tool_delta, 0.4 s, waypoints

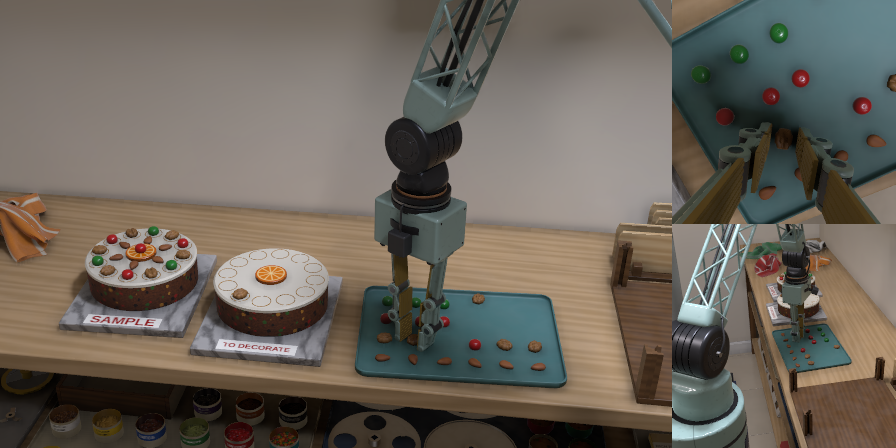R 128 855 1196, 0 100 0, 76 0 -65, 32. Camera 883, 0 48 88, 100 0 0

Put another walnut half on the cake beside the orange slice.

R500500500500500500484
